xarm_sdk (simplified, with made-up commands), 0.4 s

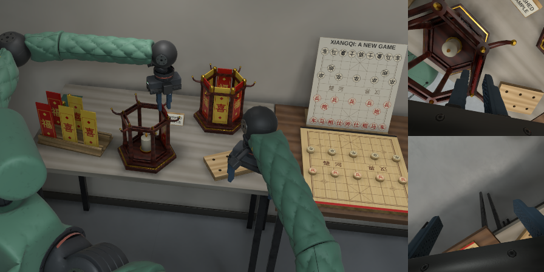R 499 -434 300, 0 -1 -100, 0 100 -1, 110. L 775 36 209, 0 0 -100, 80 -61 0, 22. Base. Camera -432 -790 1256, 68 37 -63, 51 -86 4
right.set_servo_cartesian([498.8, -433.9, 299.7, -179.7, -0.2, 180.0])
right.set_gripper_position(850)
left.set_servo_cartesian([775.3, 36.1, 209.4, -179.8, -0.1, 52.7])
left.set_gripper_position(168)
base.move(0.0, 0.0, 0.0)

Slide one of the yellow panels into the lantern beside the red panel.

right.set_servo_cartesian([497.9, -433.9, 300.1, -179.7, -0.2, 180.0])
left.set_servo_cartesian([743.8, 82.9, 251.5, -180.0, -0.1, 63.9])
left.set_gripper_position(199)
